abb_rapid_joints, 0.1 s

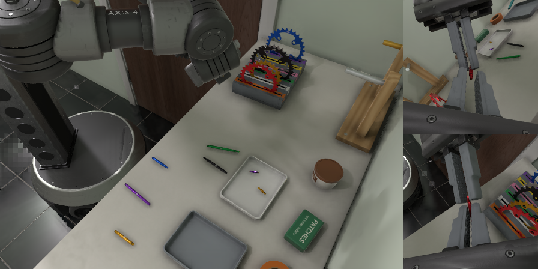R joints 73 51 -78 69 -67 34 170, 584 -332 139, 6 72 -69, 85 32 42, 5. L joints 40 -15 -55 60 -15 -9 152, 575 -301 133, 42 -89 -18, -59 -12 -79, 13. Torso joints 761. Camera 527 -906 594, 3 63 -78, 100 -8 -3
T_ROB_R: MoveAbsJ [73.4,51.5,-78.0,68.9,-66.9,34.2,170.4], vmax, fine, tool0;
T_ROB_R: g_MoveTo 4.8;
T_ROB_L: MoveAbsJ [39.9,-14.6,-55.2,60.0,-15.5,-9.5,151.6], vmax, fine, tool0;
T_ROB_L: g_MoveTo 13.1;
Set_torso [761.0];

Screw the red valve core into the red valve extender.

T_ROB_R: MoveAbsJ [73.4,51.6,-77.9,69.0,-66.9,34.1,170.5], vmax, fine, tool0;
T_ROB_R: g_MoveTo 0.0;
T_ROB_L: MoveAbsJ [39.4,-15.0,-53.9,60.1,-16.0,-9.9,163.4], vmax, fine, tool0;
T_ROB_L: g_MoveTo 0.1;
